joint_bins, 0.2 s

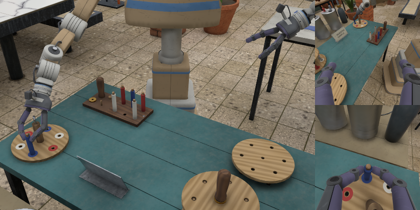R joints 41 27 -15 46 -16 -33 127, 649 -481 86, 73 -18 -66, -23 -97 1, 12, tips 0 -14 146, 0 15 147. L joints 77 59 -58 77 -83 39 118, 432 279 319, 8 -82 -56, -100 -6 -5, 126, tips 0 75 146, 0 -74 147. Torso joints 570. Base. Camera 1457 -38 776, -82 -2 -57, -2 100 0

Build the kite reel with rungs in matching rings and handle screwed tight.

128 128 128 127 128 128 128 37 128 123 129 128 134 129 128 128 128 128 128 128 128 255 128 128 128 128 128 128 128 128 128 128
